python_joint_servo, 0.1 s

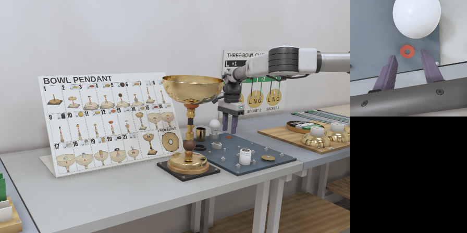R joints -59 90 105 84 88 75 -116, 786 175 35, 0 -1 -100, 100 2 0, 40. Torso joints 650. Base. Camera -248 1183 425, 80 -56 -23, -57 -82 4
arm.servo_j([-1.030, 1.568, 1.833, 1.465, 1.536, 1.305, -2.024])
arm.gripper.move(0.040)
torso.move(0.650)
base.move(0.000, 0.000, 0.000)

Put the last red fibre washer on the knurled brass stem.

arm.servo_j([-1.028, 1.555, 1.845, 1.461, 1.547, 1.292, -2.024])
